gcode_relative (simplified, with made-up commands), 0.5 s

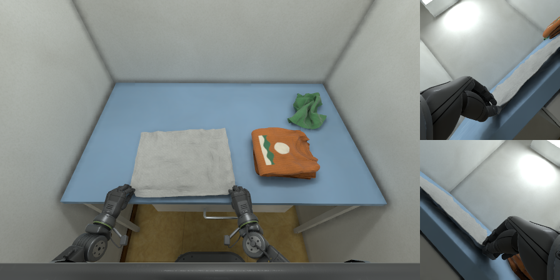R 366 -80 822, 65 14 -74, 72 16 67, 0, tips 11 34 106, 18 44 106, 2 42 106, -11 38 102, -23 40 91. L 366 293 822, 66 -14 -74, -73 16 -67, 0, tips 13 -35 103, 18 -47 105, 4 -47 105, -11 -41 102, -23 -43 92. Base. Head 0 54. Camera 123 1 1499, 58 0 -81, 0 -100 0

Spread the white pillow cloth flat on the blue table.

T1 G91 G1 X0.0 Y0.0 Z0.0 A0.0 B0.0 C0.0 S23.7
T1 M100 (thumb) -1.6 -32.8 4.4
T1 M100 (index) 0.6 24.9 3.2
T1 M100 (middle) 0.1 22.4 2.0
T1 M100 (ring) -0.1 18.5 0.3
T1 M100 (little) -0.5 17.9 1.0
T2 G91 G1 X0.0 Y0.0 Z0.0 A0.0 B0.0 C0.0 S23.4
T2 M100 (thumb) -1.1 25.6 5.6
T2 M100 (index) 0.5 -18.4 2.8
T2 M100 (middle) -0.1 -13.6 1.8
T2 M100 (ring) 0.5 -16.7 0.4
T2 M100 (little) -0.2 -15.7 0.0
